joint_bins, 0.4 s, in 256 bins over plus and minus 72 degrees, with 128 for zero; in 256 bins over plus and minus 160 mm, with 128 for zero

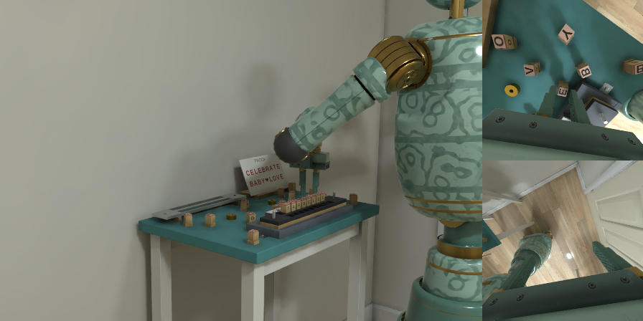R joints 42 88 -10 115 162 -151 90, 339 -458 342, 0 0 -100, 0 -100 0, 110. L joints 48 29 -60 102 93 -123 -142, 430 136 44, 0 0 -100, -89 -45 0, 26. Torso joints 347. Base. Camera -804 1380 438, 77 -61 -17, -62 -78 1

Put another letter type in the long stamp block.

128 128 128 128 128 128 128 255 126 127 128 125 124 131 126 60 128 128 128 128
